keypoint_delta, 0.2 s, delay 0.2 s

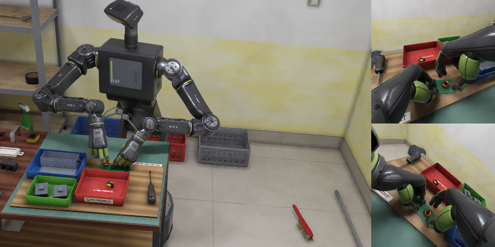R -268 1113 1545, 12 99 3, 17 1 -99, 35, tips 16 22 124, 24 72 126, 7 72 125, -10 40 66, -22 39 60. L -226 1139 1543, -58 81 3, 7 1 100, 0, tips 15 -37 124, 16 -57 126, 7 -45 63, -10 -41 56, -22 -42 51. Base. Camera 1165, 4 51 86, 100 -7 0

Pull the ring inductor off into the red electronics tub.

R502509499498499505502500496t500500500i500500500m500500500r500500500l500500500 L500503500500501501500501501t502487496i502513495m500500500r500499500l500500500 B500500500
